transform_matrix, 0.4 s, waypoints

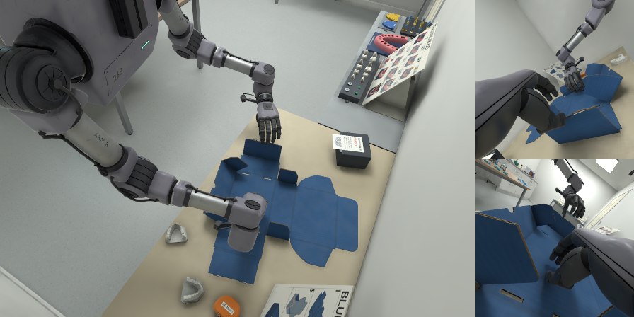R 393 -15 23, -1 32 -95, -3 95 32, 22, tips 16 30 124, 22 67 125, 5 67 125, -13 68 122, -33 69 109. L 373 243 100, 23 -58 -78, -28 73 -63, 40, tips 19 -27 123, 24 -82 125, 5 -82 125, -14 -82 121, -35 -82 109. Base. Camera 479 -512 944, -16 59 -79, 96 29 3
right matrix: -1.000 -0.026 -0.014 0.393 -0.029 0.947 0.320 -0.015 0.005 0.320 -0.947 0.023; gripper: 0.022; thumb: 0.016 0.030 0.124; index: 0.022 0.067 0.125; middle: 0.005 0.067 0.125; ring: -0.013 0.068 0.122; little: -0.033 0.069 0.109
left matrix: -0.932 -0.282 0.228 0.373 -0.362 0.726 -0.585 0.243 -0.001 -0.628 -0.778 0.100; gripper: 0.040; thumb: 0.019 -0.027 0.123; index: 0.024 -0.082 0.125; middle: 0.005 -0.082 0.125; ring: -0.014 -0.082 0.121; little: -0.035 -0.082 0.109
base: 0.000 0.000 0.000

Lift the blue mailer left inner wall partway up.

right matrix: -1.000 -0.030 -0.010 0.391 -0.032 0.943 0.332 -0.014 -0.001 0.332 -0.943 0.013; gripper: 0.045; thumb: 0.006 0.007 0.125; ring: -0.012 0.068 0.122; little: -0.032 0.069 0.109
left matrix: -0.931 -0.284 0.231 0.370 -0.366 0.714 -0.598 0.259 0.005 -0.641 -0.768 0.096; gripper: 0.049; thumb: 0.019 -0.016 0.124; little: -0.036 -0.082 0.109
